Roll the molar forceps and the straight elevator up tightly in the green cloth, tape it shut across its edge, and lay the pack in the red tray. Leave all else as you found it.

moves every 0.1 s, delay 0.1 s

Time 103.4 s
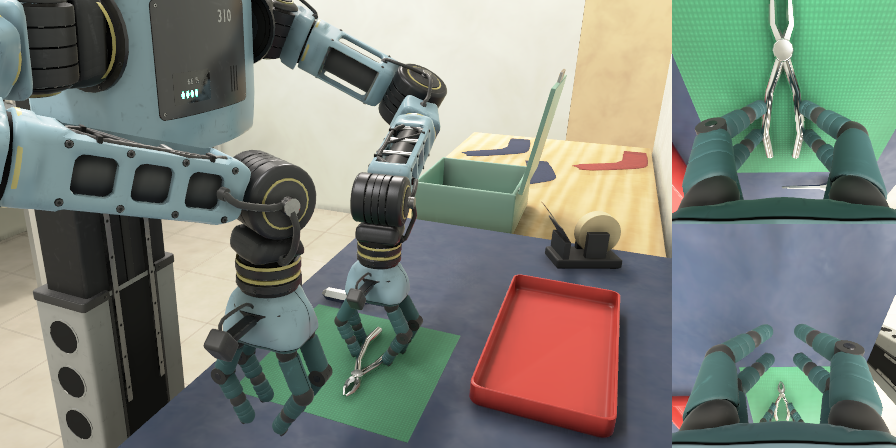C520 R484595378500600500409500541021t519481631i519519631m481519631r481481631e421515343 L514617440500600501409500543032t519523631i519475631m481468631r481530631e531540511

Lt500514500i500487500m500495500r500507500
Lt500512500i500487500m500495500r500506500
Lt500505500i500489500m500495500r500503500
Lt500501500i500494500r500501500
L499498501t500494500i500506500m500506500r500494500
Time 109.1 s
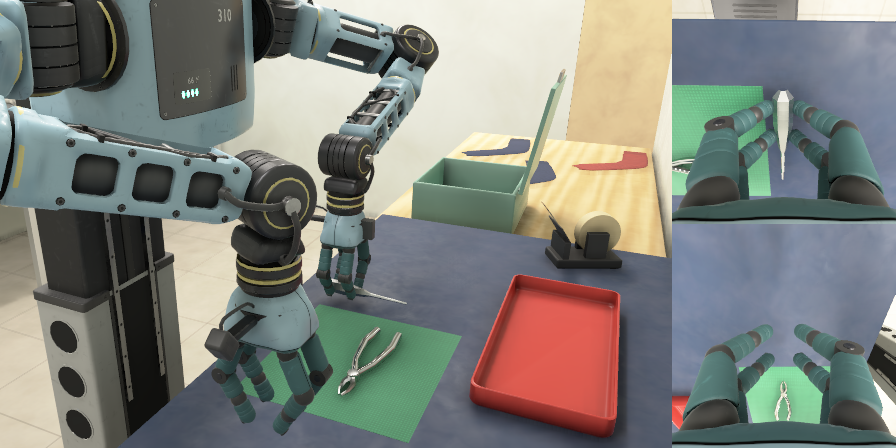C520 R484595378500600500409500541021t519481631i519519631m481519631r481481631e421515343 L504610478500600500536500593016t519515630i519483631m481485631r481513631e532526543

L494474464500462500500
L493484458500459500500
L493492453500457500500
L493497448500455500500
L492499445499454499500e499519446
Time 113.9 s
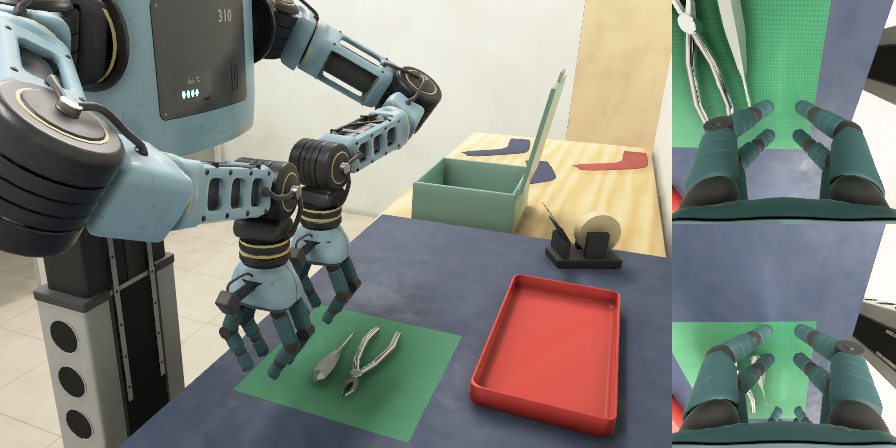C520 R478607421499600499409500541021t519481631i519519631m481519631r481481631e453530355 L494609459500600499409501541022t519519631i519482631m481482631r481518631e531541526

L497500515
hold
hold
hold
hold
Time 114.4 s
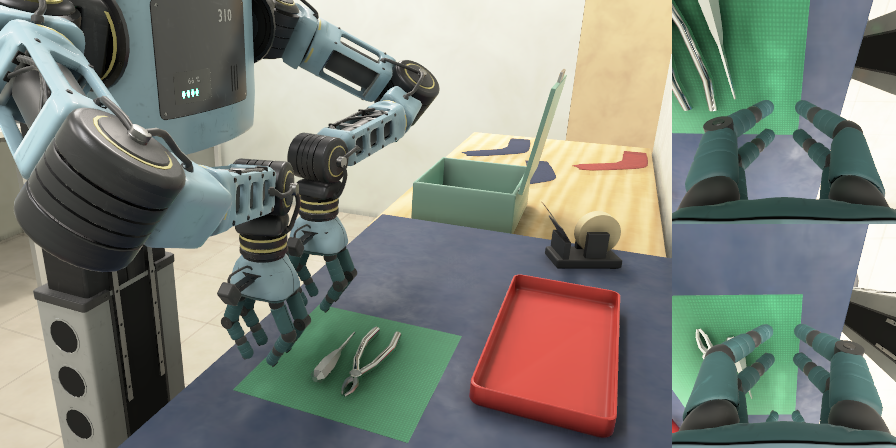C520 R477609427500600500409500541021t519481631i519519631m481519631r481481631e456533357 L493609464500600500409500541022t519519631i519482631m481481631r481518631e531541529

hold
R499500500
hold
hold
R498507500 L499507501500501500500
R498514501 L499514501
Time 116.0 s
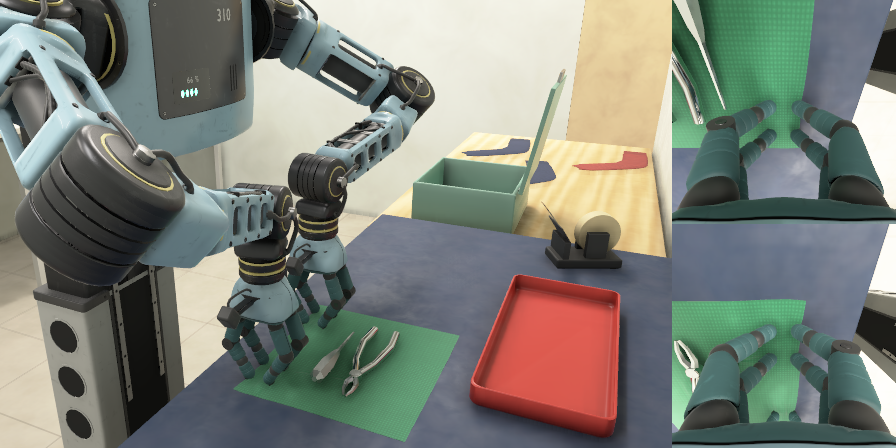C520 R476617428500600500409500541012t519486631i519514631m481514631r481485631e456536359 L493617464500600500409500542013t518514631i519485631m481485631r481514631e529544529

Rt500505500i500495500m500495500r500505500 Lt500495500i500504500m500504500r500496500
Rt500504500i500495500m500495500 Lt500495500i500504500m500504500r500496500
Rt500504500i500495500m500495500r500504500 Lt500496500i500504500m500504500r500496500
Rt500504500i500496500m500495500r500504500 Lt500496500i500504500m500504500r500496500
Rt500504500i500496500m500495500r500504500 Lt500496501i500504501m500504501r500496501
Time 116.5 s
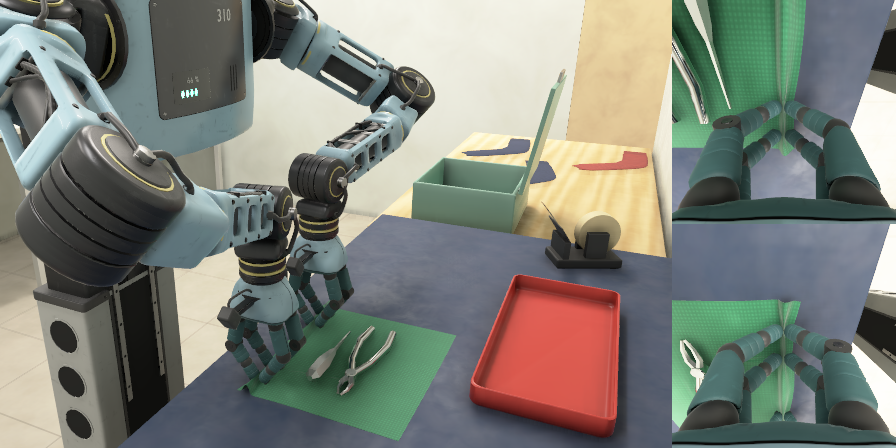C520 R477617428500600500409500541000t519492631i519508631m481507631r481491631e456536359 L493617464500600500409500542000t518507631i519491631m481491630r481508630e529544529

Rt500503500i500495500m500495500r500504500 Lt500496501i500504501m500504501r500496501
Rt500500499m500494500r500505500 Lt501500500i500499500m500505500r500496500
Rt500500499i500499499m500496499r500506499 Lt500500499i500500499m500506499r500494499
Rt500514493i500481489m500481489r500519490 Lt500497498i500504498m500504498r500496498
Rt500526485i500466475m500465474r500535475 Lt500485493i500522489m500522488r500479488
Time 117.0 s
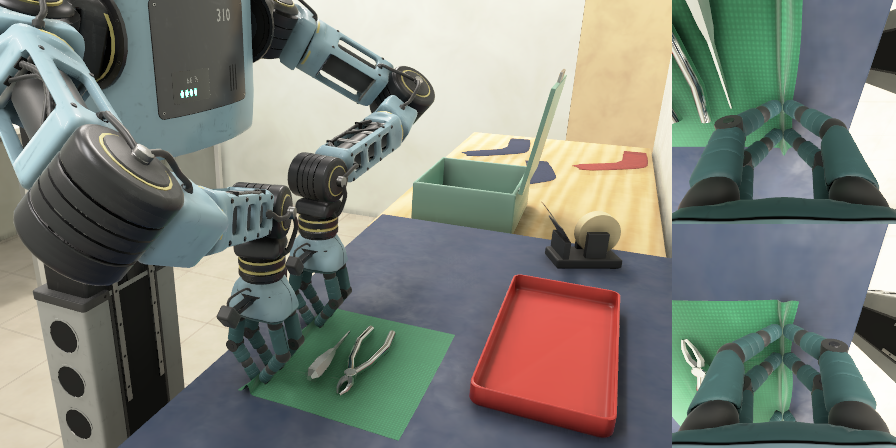C520 R476616428500600501409500541000t519491631i519507631m481506632r481491632e456536359 L493616464500600500409500542000t519506631i519490631m481491632r481507632e529544529

Rt500533477i500456460m500456458r500545460 Lt500474484i500537475m500537473r500464473
Rt500533477r500544461 Lt500467476i500545461m500545460r500456459
Ri500457460
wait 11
R504492498 L504492499
R510481495 L510481496
R520471491 L520472491
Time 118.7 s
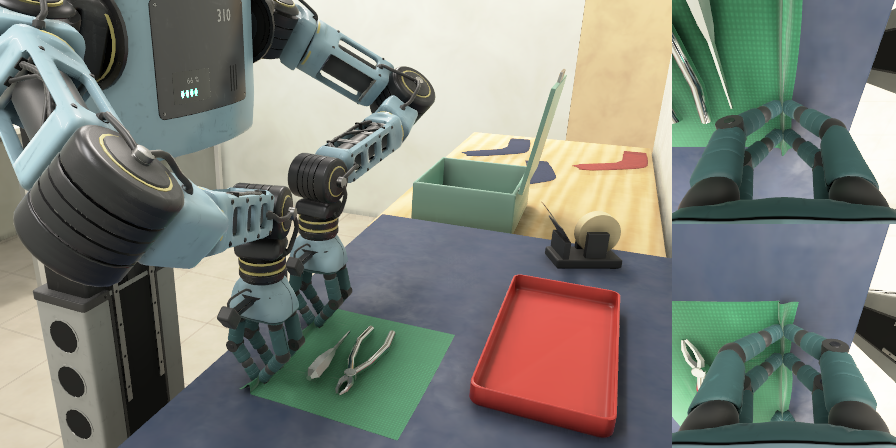C520 R477616427500600500409500541000t519492631i519506631m481505632r481491631e456535358 L494616464500600500409500542000t519505631i519491631m481492631r481506631e530543529

R528469487 L528469487e510479498
R536476484 L535476484
R540485482 L539485482
R540495482 L540495482
R538502483 L539502483
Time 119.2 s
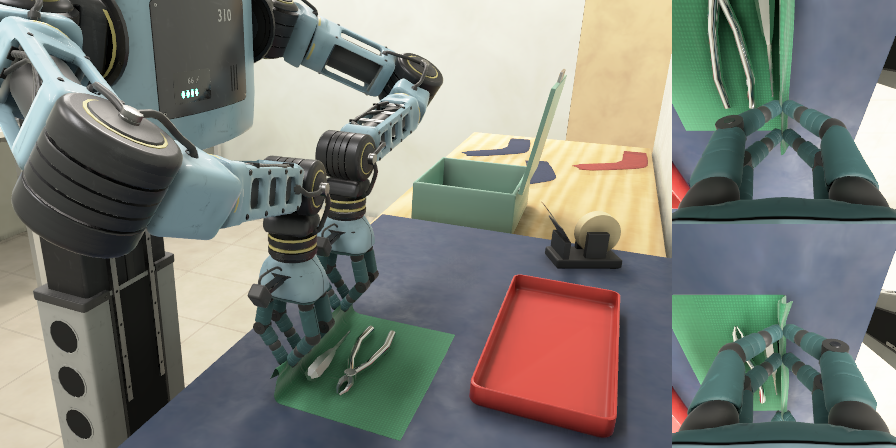C520 R490606421499600500409499541000t518493631i519506631m481505632r481491631e457528356 L507606458500600500409500542000t519505631i519492631m481492631r481506631e533536528

R534508485 L534508485
R530512487 L530512487
R525514489 L525514489
R521514490 L521514491
R518513491 L518513492
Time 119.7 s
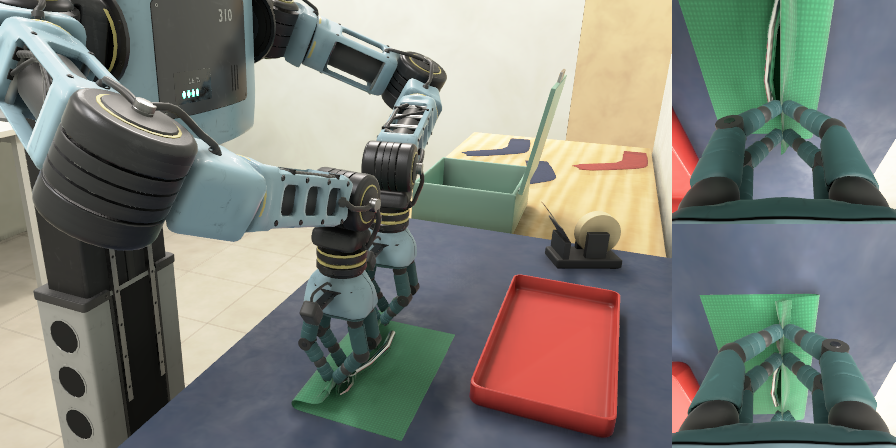C520 R503610416499600500409499541000t519493630i519507631m481505632r481491631e460529359 L520610452500600501409499541000t519505631i519491631m481492631r481506631e533537524

R515512493 L515512494
R510508495 L510508496
hold
hold
hold
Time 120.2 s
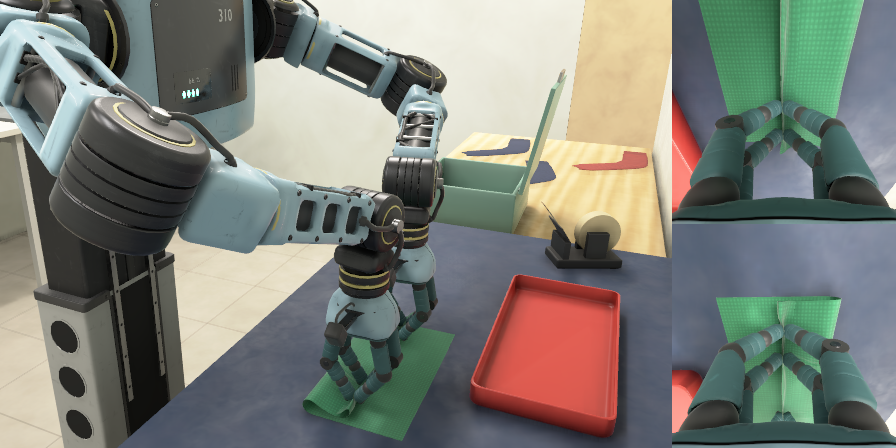C520 R508614413499600500409499541000t519493630i519507631m481505632r481491631e461531360 L525613450500600500409500542000t518505631i519491631m481492631r481506631e533538523

hold
hold
hold
hold
L499501501
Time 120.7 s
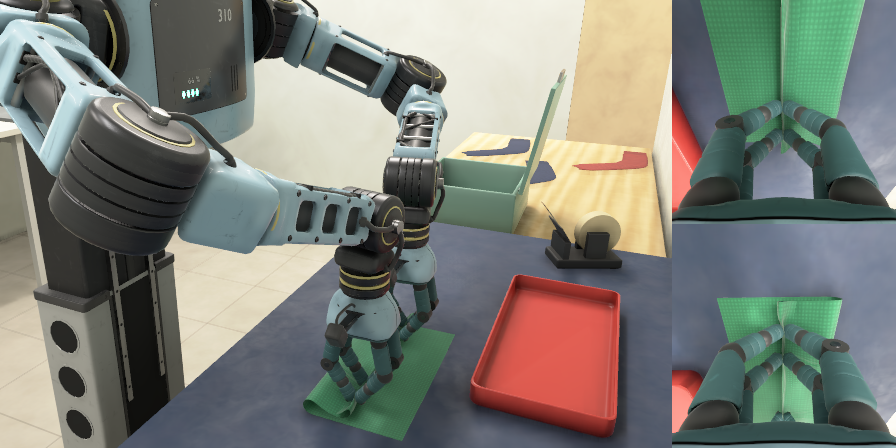C520 R508614413500600500409500541000t519493630i519507631m481505632r481491631e461531360 L525613450500600500409500542000t518505631i519491631m481492631r481506631e533538523

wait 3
R500499500t500528481i500460466m500461465r500540467 L500501500t500472480i500541467m500540466r500460466
R501499500t500514492i500477485m500478484r500523485 L501500500t500487491i500524486m500523485r500478485
R502498499t500497499i500501497m500502497r500501497 L502500500t500504499i500501498m500500498r500501498
R502498499t500492501i500508500m500510500r500493500 L502499500t500510500i500493500m500493500r500509500
R502498499t500491501i500509500m500511500r500492500 L502498499t500510501i500491501m500491500r500510500
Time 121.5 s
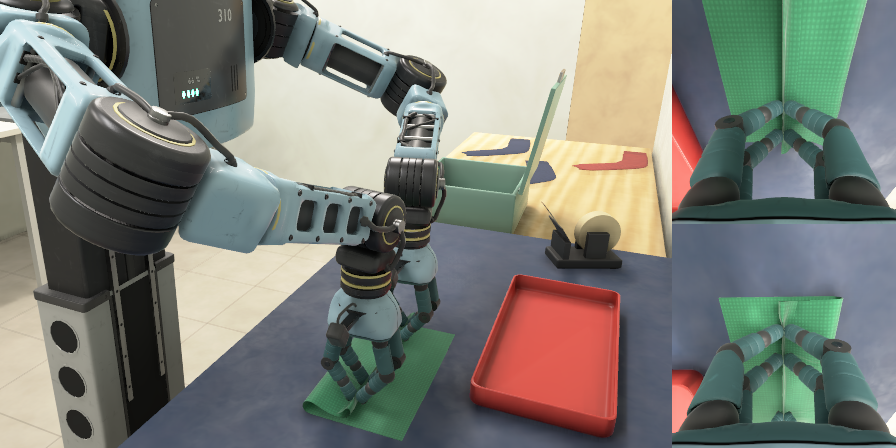C520 R509613413500600500409500541002t519490630i519508630m481508630r481491630e461530360 L526614450500600500409500542002t519509630i519491630m481491630r481508630e533538523

R502497499r500492501 L502496499t500509502m500492501r500509501e502495497
R503490498t500498501i500504501m500504501r500497501 L503490499t500506501i500497500m500497500r500504500
R505483497500502499500t500497500i500504500m500503500r500497500e502489498 L505484498500502500500t500504500i500497500m500497500r500503500
R507480494500512499500t500498500r500498500 L509480499501512500500t500501500r500502500
R508481491501525499500i500502500r500498500 L512481499501525499500
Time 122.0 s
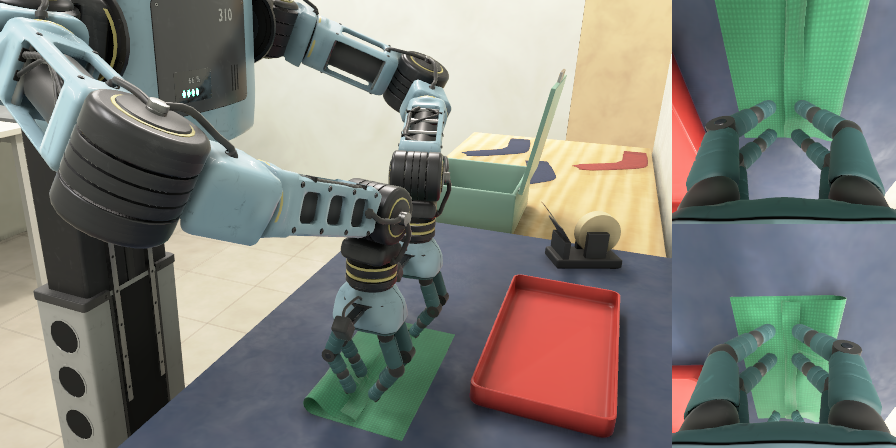C520 R511609412500600500410500544019t519482631i519517631m481517631r481483631e461528359 L527609449500600501410500544020t519519631i519483631m481483631r481517631e534535522

R510485488501536499500m500501500 L516485501501536499500t500499500
R511489485501543499500 L519489501501543499500
R512493484501547499500 L521493502501547499500
R512496483501549499500 L520495502501549499500e504488499
R512499483500549499500 L520498502501549498500e504487498
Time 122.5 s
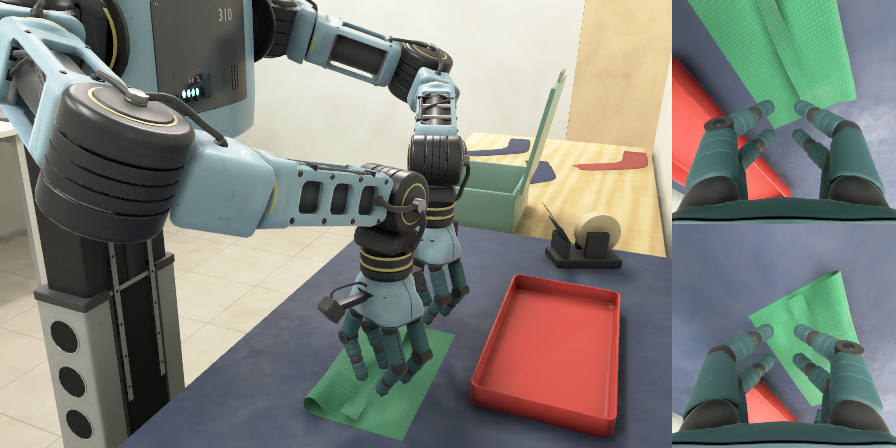C520 R515605406502600501448500586020t519482631i519518631m481518631r481482631e459528357 L535605449502600501449500586020t519518631i519482631m481482631r481518631e535530522

R512500483500549498500 L520500502500549498500
R512503483500549498500e499503500 L521502502500549498500
R512505484500549498500e501504502 L521505502500549498500
R511508484500548498500 L520507502500549498500
R510509486500545498500 L517509502500545498500
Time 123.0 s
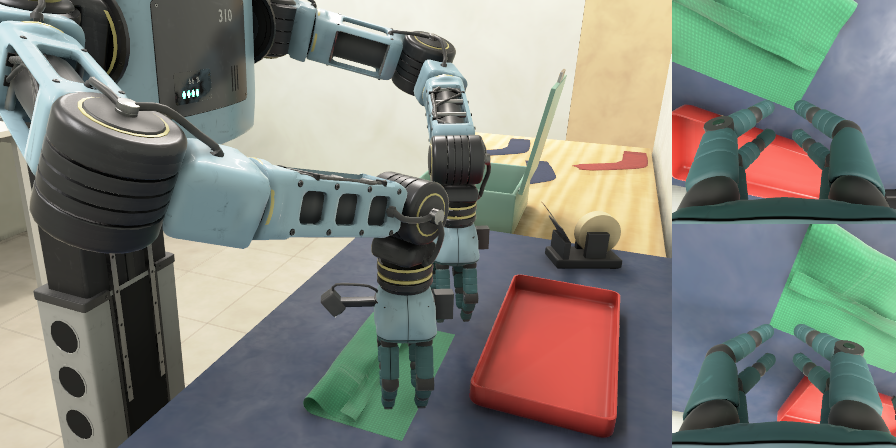C520 R521606399504600499514500599020t519482631i519518631m481518631r481482631e458529357 L544606450505600499514500599020t519518631i519482631m481482631r481518631e536527523

R506507490500532499500 L512507502500533499500
R503504495500518499500
hold
hold
hold
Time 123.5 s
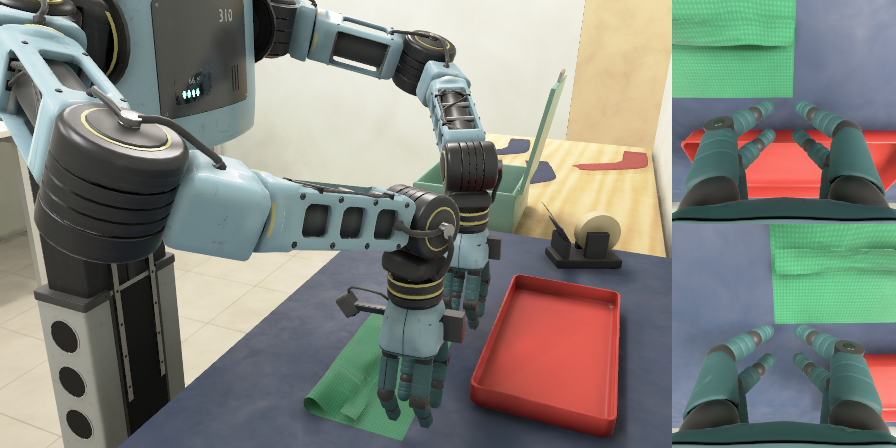C520 R523608396505600498541500591020t519482631i519518631m481518631r481482631e458531358 L547608450505600498542500591020t519518631i519482631m481482631r481518631e536527523

hold
R502507504 L497508497
R504514507499499500500 L496515495500499500500
R504519509 L496519494
R504518508 L497518495
R502516506 L497516497
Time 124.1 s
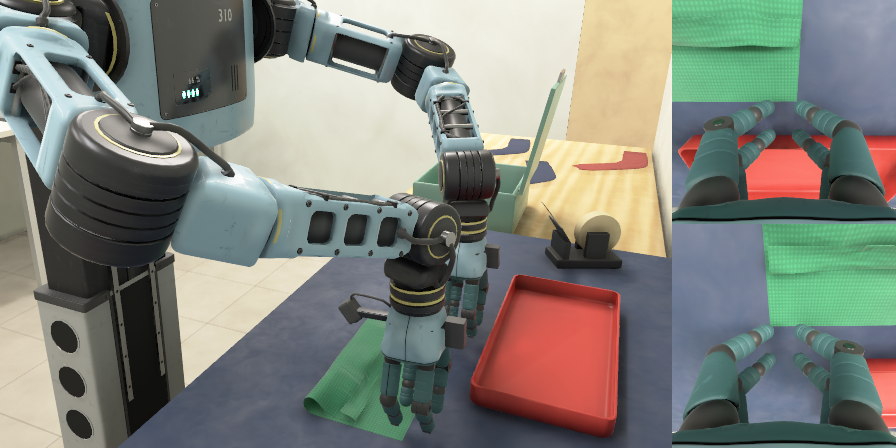C520 R524613398504600497541501591020t519482631i519518631m481518631r481482631e460534361 L546613448505600498541500591020t519518631i519482631m481482631r481518631e536530520

R501513503 L498514499
R499509501
Rt500505500i500495500m500496500r500504500 Lt500495500i500505500m500505500r500495500
R500503501 L498503499
R501503503t500505500m500496500r500504500 L498503498t500495500r500495500
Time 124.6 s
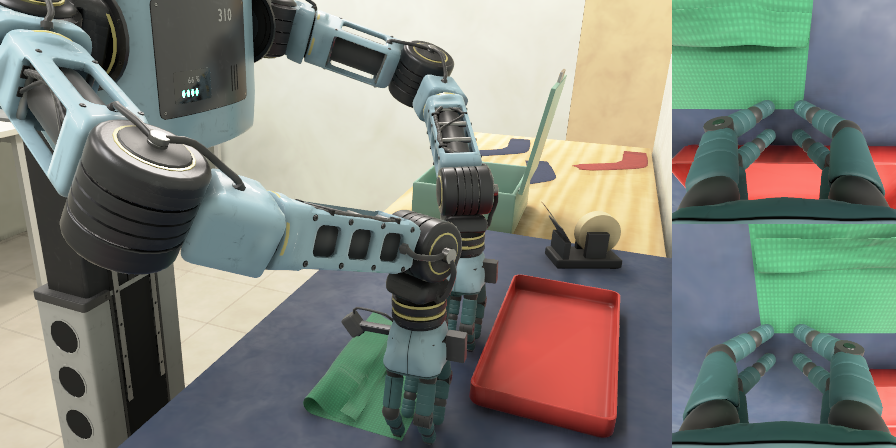C520 R524616399505600498541500591016t519484631i519517631m481516631r481484631e461535362 L546616448505600498541500591016t519516631i519483631m481484631r481516631e535531519

R501503503t500505500i500495500m500496500r500504500 L498503497t500495500i500505500m500505500r500495500
R501503503t500504500i500495500m500496500r500504500 L498503497t500495500i500505500m500505500r500495500
R501502503t500504500i500496500m500496500r500504500 L498503497t500495500r500495500
R501502503t500504500i500496500m500496500r500504500 L498503497t500496500i500504500m500505500r500495500
Rt500504500i500496500m500496500r500504500 Lt500495500i500504500m500505500r500495500
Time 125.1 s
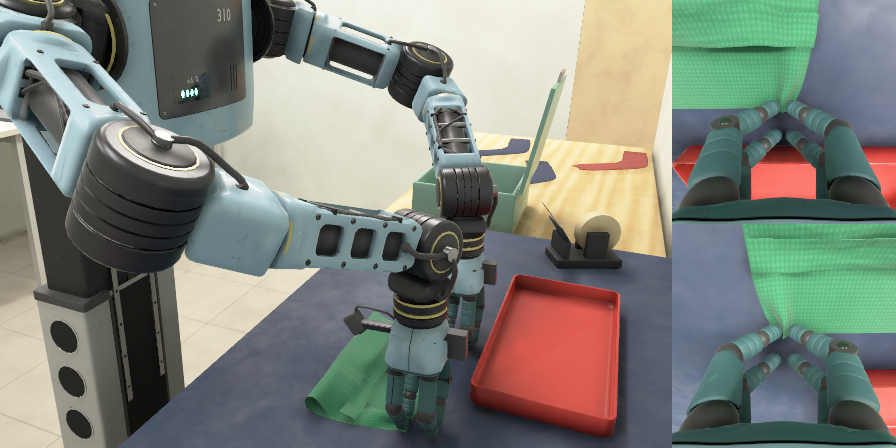C520 R525616401505600498541500591003t519492631i519511631m481511631r481489631e462536363 L545616446505600498541500591004t519509631i519489631m481491631r481509631e535532518

Rt500504500i500496500m500496500r500504500 Lt500495500i500504500r500495500
Rt500504500i500501500m500496500r500504500 Lt500496500i500504500m500505500r500495500
Rt500499500m500496500r500504500 Lt499500500i500505500m500506500r500494499
Ri500501500m500495500r500505500 Li500501500m500507499r500494499
Rm500495500r500506500 Lt500492496i500511495m500512493r500487493
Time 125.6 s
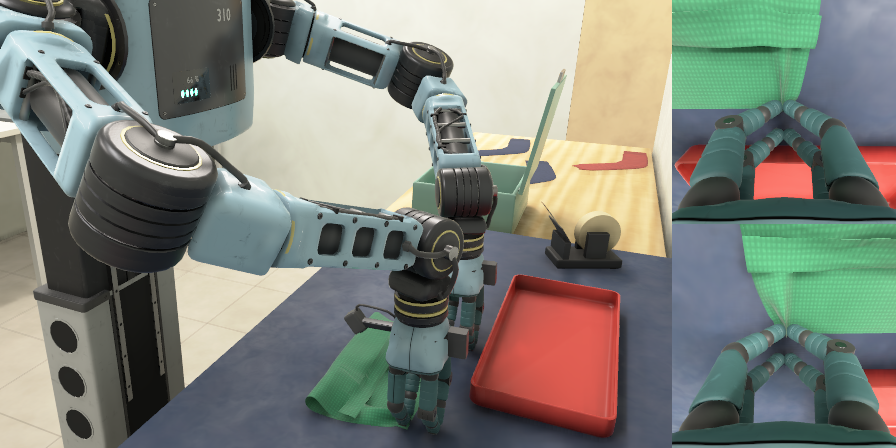C520 R525616401505600498540500591000t519494631i519511631m481507631r481493632e462536363 L545616446505600498541500591000t519507632i519491632m481493633r481506633e535532517

Rm500494499r500507499 Lt500479489i500528483m500530480r500469480
Rt500510495i500484492m500481489r500519489 Lt500469479i500541467m500541463r500457462
R497498501499500497500t500522486i500467478m500465473r500535473 L497499502499499496500t500467476i500543461m500543458r500456457
R493490503496500491500t500530478i500458464m500456457r500544457 L493491504496499490500t500470478i500541463m500543459
R487481505494500485500m500457459r500543459 L488482507494500485500
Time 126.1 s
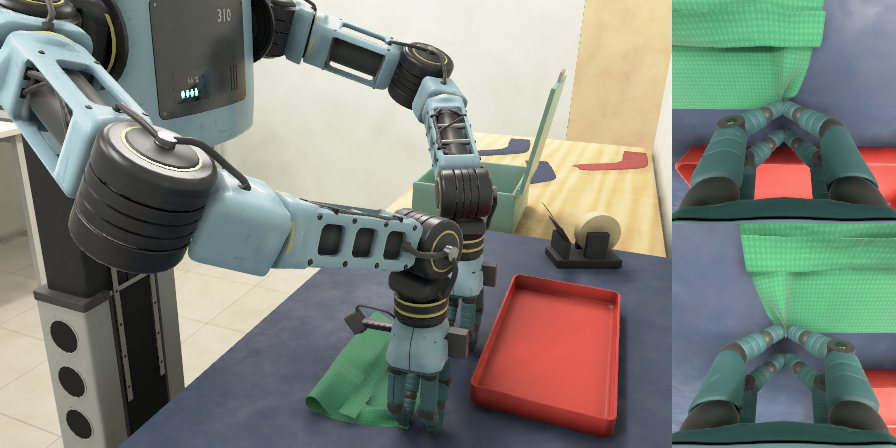C520 R525616401506600497541500591000t519494630i519509630m481505632r481495632e461535362 L545616446506600497541500591000t518503629i519494630m481495631r481504632e535531518

R482475507492500481500e482488481 L483475508492500481500t500472479r500457458e503486522
R478474509491500480500 L478474510491500479500e502488520
R476476510491500479500 L476476511490500479500
R475481510491500479500 L475481511490500479500
R473486511491500480500 L474486512491500480500
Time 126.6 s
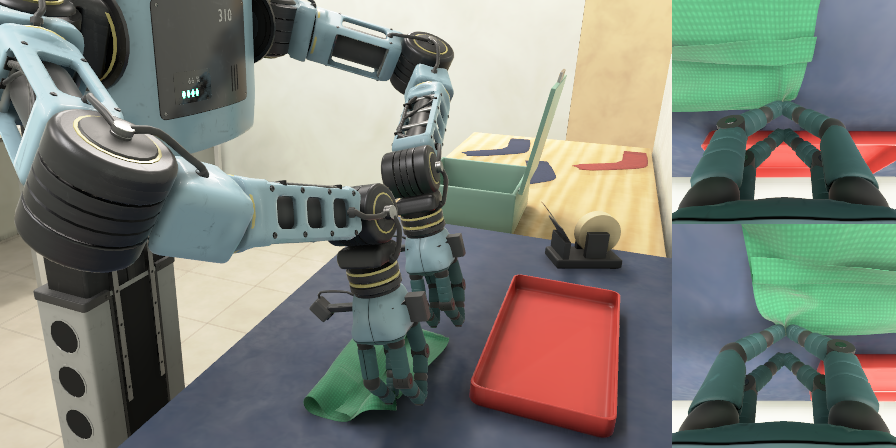C520 R518607404531594486540500591000t519494630i519509630m481505631r481496632e454532355 L538607449532594486541500591000t518503630i519494630m481495631r481504632e536528527

R472492512492500482500 L472492513492500482500
R470497512493500483500 L471496513493500483500
R471501511494500484500 L471501513493500485500t500476484i500535472m500537468r500462467
R472504511494500486500 L473503512494500486500t500482488i500528480m500531477r500469476
R475505511495500488500 L476505511495500489500t500488492i500520487m500523484r500477484
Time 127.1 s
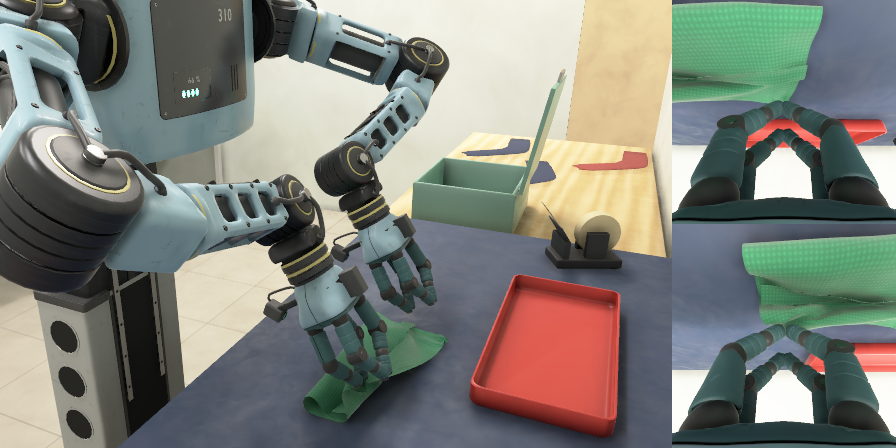C520 R508605408553581476540500591000t519494630i519509630m481505631r481496632e448537355 L528605454553581477540500591000t518503630i519494630m481495631r481504632e534533529

R478507510496500491500 L478507510495500490500t500494496i500511493m500513491r500487491e495515493
R480508509497500492500 L480508510496500492500t500501500i500501499m500503497r500497497
R480509508497500493500 L480509509497500492500t500502501i500500499m500502498r500498498
R483507507497500494500 L483507507498500494500t500501500i500500499
L489505505r500497498
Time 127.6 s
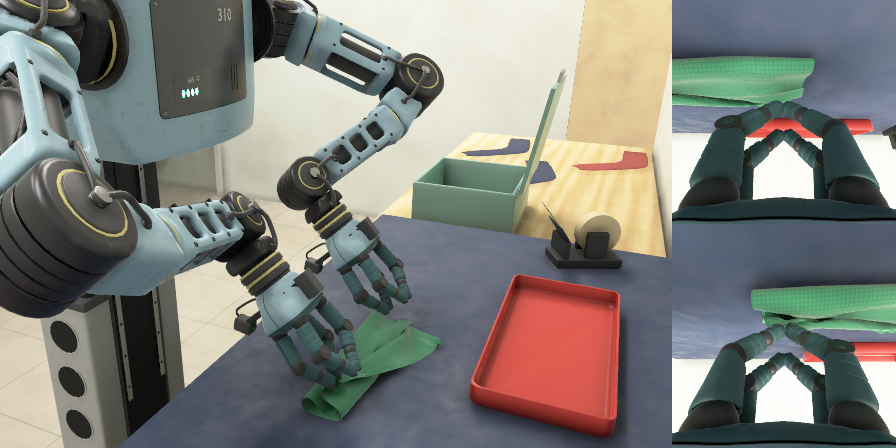C520 R499607411563573472540500591000t519495630i519509630m481505631r481496632e446543357 L520607458563572472541500591000t518506630i519492630m481493630r481506631e532540526

Lt500494497i500509496m500510494r500489494
R498501501 Lt500483489i500526483m500527480r500473480
Lt500479486i500530478m500531475r500468475
Lt500504503i500495503m500495502r500504502
Lt500506503m500494502r500505502
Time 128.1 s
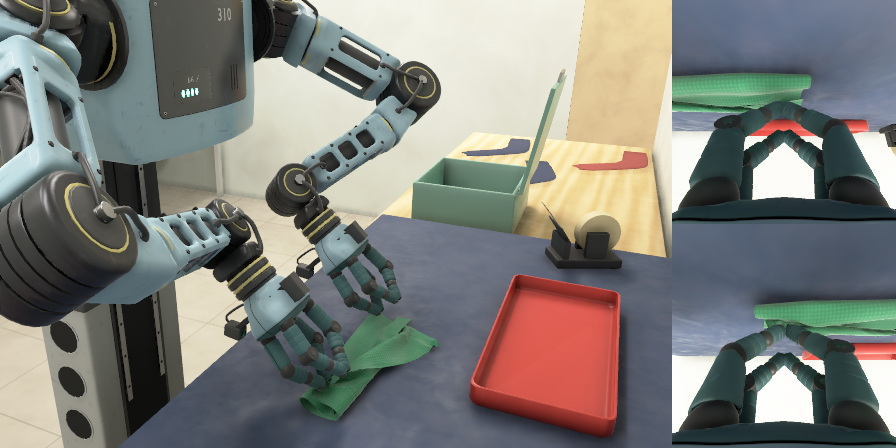C520 R498608412565571471540500591000t519495630i519509630m481505631r481496632e446544358 L518608459565571472540500591000t518503628i519494628m481495629r481505629e531541526

Li500494502m500494502
Lt500502501i500499501
L499500500t500499500i500501500r500501500
Lt500498500m500500501r500499500
Lt500498500i500503500m500496500r500503500
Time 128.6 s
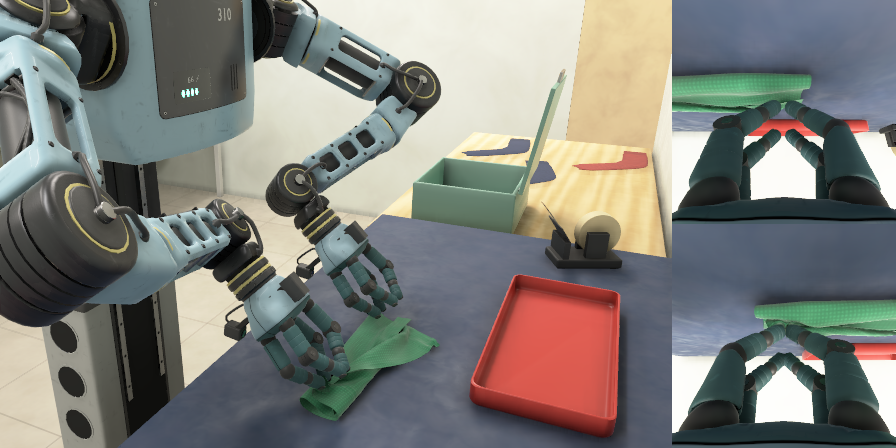C520 R498608412564571471540500591000t519495630i519509630m481505631r481496632e446544358 L518608459565571472540500591002t518508631i519490631m481489631r481509631e531541525

Lt500498500i500503500m500497500r500502500
Li500503500m500498500
Lt500496498i500507497m500507497r500493497
L500498500500500501500t500490494i500515491m500517492r500483491
L506492497502500506500t500496496i500509494m500511495r500490495
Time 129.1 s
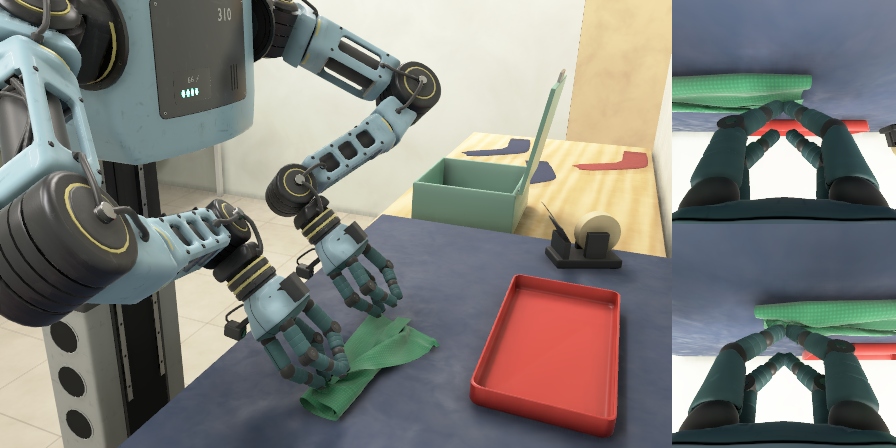C520 R498608412564571471540500591000t519495630i519509630m481505631r481496632e446544358 L518608459565571472540500591000t518505630i519494630m481492629r481505629e531541525

L512486494505500511500t500508500i500495499m500495501r500506501
L518484490507500516500t500515502i500486502m500487503r500516503
L521486488508500519500t500514502i500485502m500487503r500515503
L524492486509500520500
L525497485509500521500
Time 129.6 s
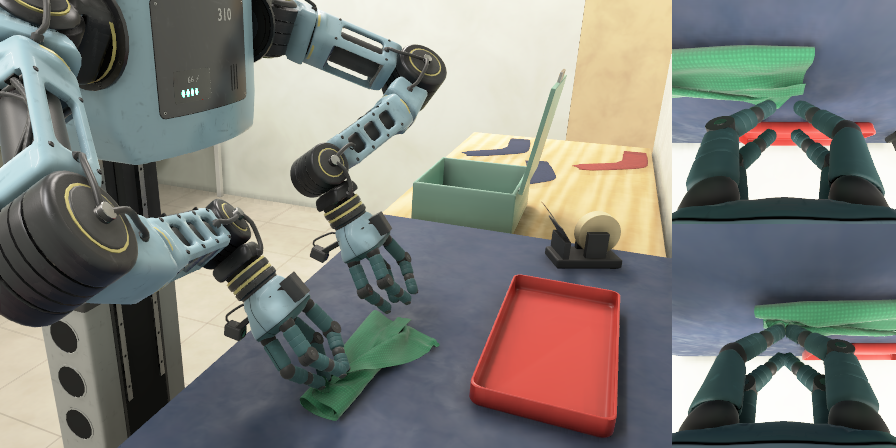C520 R498608412565571471540500591000t519495630i519509630m481505631r481496632e446544358 L525604455549585479540499591023t518520631i519481631m481481631r481519631e534532529

L526501484509500521500i500498500m500498500r500502500
L526502484508500521500
L526503483508500521500t500499500i500501500m500500499e505488485
L525503483508500521500
L525503484508500521500r500499500
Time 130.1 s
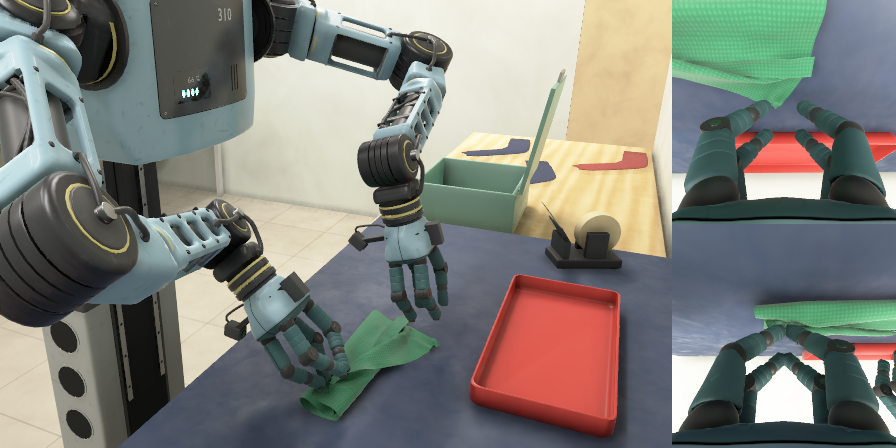C520 R498608412564571471540500591000t519495630i519509630m481505631r481496632e446544358 L535606449523597491541499591025t518520631i519479631m481480631r481521631e536527525

L522503485507500519500
L515502490505500513500m500500501
L508501495502500507500
L502500499
hold
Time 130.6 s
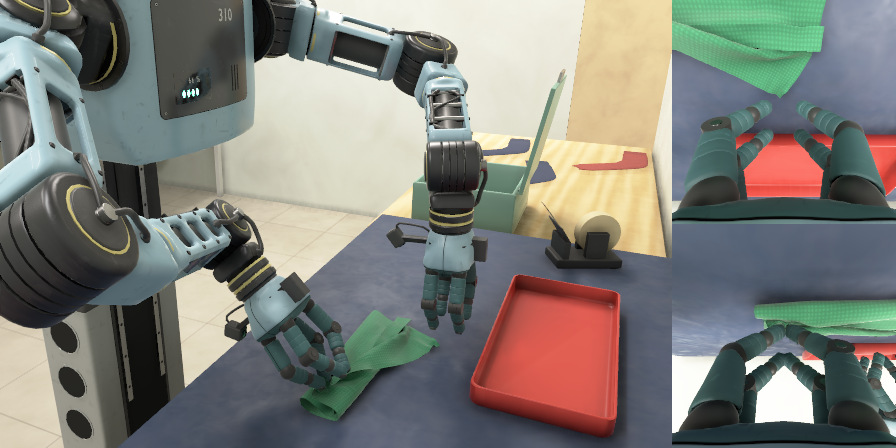C520 R498608412564571471540500591000t519495630i519509630m481505631r481496632e446544358 L541607445505600498541500591024t518520631i519480631m481480631r481520631e536527519

hold
hold
L493505496501510500500
L488510492501521500500
L483514488502530499500
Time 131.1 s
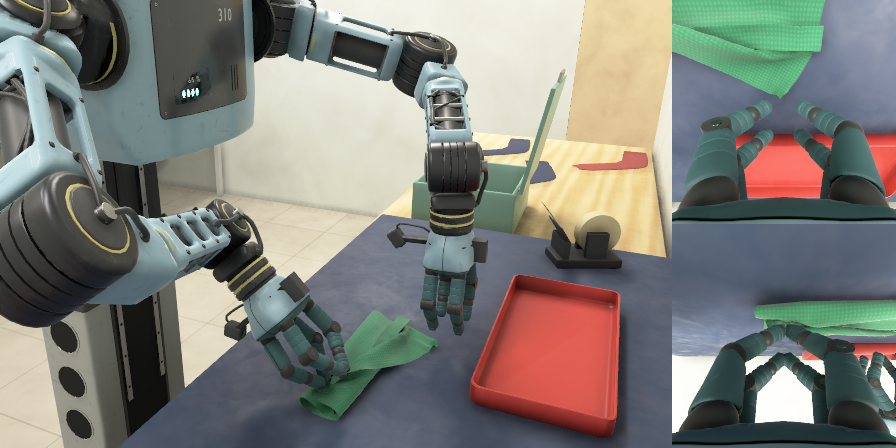C520 R498608412564571471540500591000t519495630i519509630m481505631r481496632e446544358 L540608444505600498548500588024t518520631i519480631m481480631r481520631e536528517

L482515487501533499500
L484515489501528499500
L488515492501520499500
L493516496500511500500
L496515499500505500500
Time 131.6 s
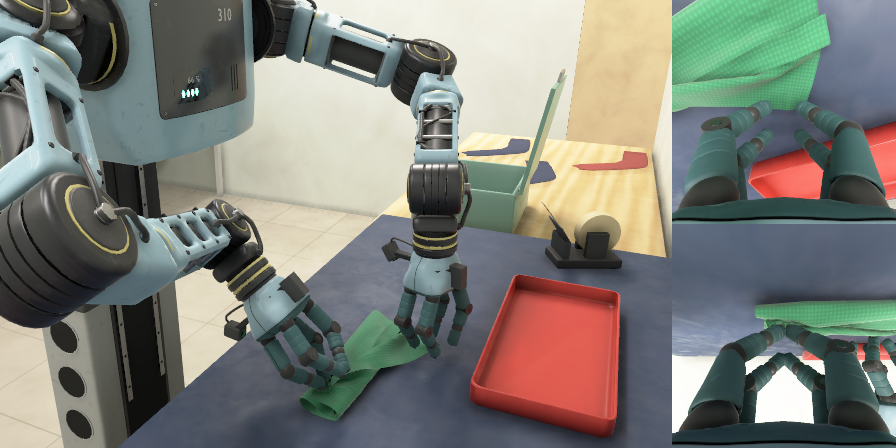C520 R498608412564571471540500591000t519495630i519509630m481505631r481496632e446544358 L534615440505600498575498566024t518520631i519480631m481480631r481520631e535531512

L498510500
Lt500494500i500505500m500506500r500495500
L499503501
L499503500m500506500r500495500e500499497
L499503500t500495500i500504501m500506500r500495500
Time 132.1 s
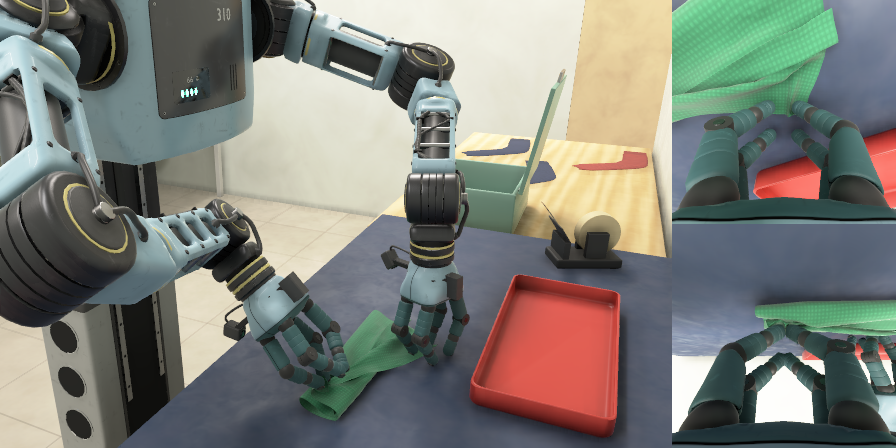C520 R497608412565571471540500591000t519495630i519509630m481505631r481496632e446544358 L534616439505600498576498564014t518515631i519484630m481485631r481515631e535532511

L498503500t500495500m500506500r500495500
L498503500t500495500i500503501m500506500r500495500
L498503500t500495500i500504501m500506500r500495500
L498503500t500495500m500506499r500495500
L498503500t500496500i500504500m500506499r500495500
